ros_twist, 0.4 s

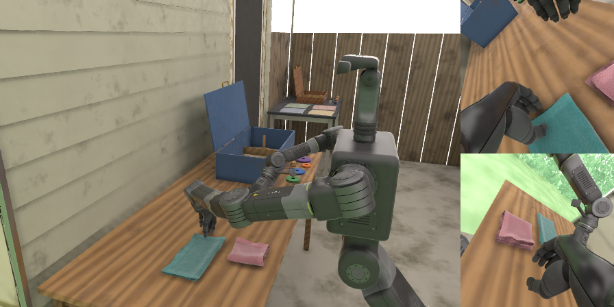R 365 -212 882, 5 13 -99, 33 93 14, 29, tips 15 25 124, 21 69 125, 4 69 125, -13 69 122, -28 71 109. L 539 -86 815, 0 15 -99, -1 99 15, 29, tips 14 -25 125, 21 -69 125, 4 -69 126, -13 -70 121, -28 -71 109. Base. Camera 15 1083 1572, 33 -89 -31, -94 -35 1

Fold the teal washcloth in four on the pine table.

right_twist: {linear: {x: 0.000, y: 0.000, z: 0.000}, angular: {x: 0.00, y: 0.00, z: 0.00}}
right_gripper: {position: 0.029}
right_thumb: {thumb_x: 0.000, thumb_y: 0.000, thumb_z: 0.000}
right_index: {index_x: 0.000, index_y: 0.000, index_z: 0.000}
right_middle: {middle_x: 0.000, middle_y: 0.000, middle_z: 0.000}
right_ring: {ring_x: 0.000, ring_y: 0.000, ring_z: 0.000}
right_little: {little_x: 0.000, little_y: 0.000, little_z: 0.000}
left_twist: {linear: {x: 0.002, y: -0.004, z: -0.037}, angular: {x: 0.00, y: 0.00, z: 0.00}}
left_gripper: {position: 0.029}
left_thumb: {thumb_x: 0.000, thumb_y: 0.000, thumb_z: 0.000}
left_index: {index_x: 0.000, index_y: 0.000, index_z: 0.000}
left_middle: {middle_x: 0.000, middle_y: 0.000, middle_z: 0.000}
left_ring: {ring_x: 0.000, ring_y: 0.000, ring_z: 0.000}
left_little: {little_x: 0.000, little_y: 0.000, little_z: 0.000}
cmd_vel: {linear: {x: 0.000, y: 0.000}, angular: {z: 0.000}}
